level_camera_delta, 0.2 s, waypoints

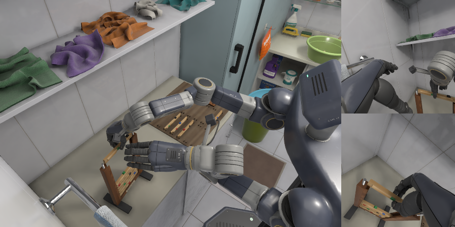R -206 717 540, -3 100 -8, -88 1 48, 10, tips 15 34 124, 23 59 125, 7 59 125, -11 43 56, -22 42 51. L -65 532 379, -55 71 44, 83 52 20, 96, tips 15 12 123, 21 -106 124, 4 -106 125, -13 -107 122, -28 -104 102. Base. Camera 1852, 0 70 71, 100 0 0

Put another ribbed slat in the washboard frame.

R500507500500500500490t501511497i499495498m499494497r500500500l500500500 L500500500500500500500 B500500500
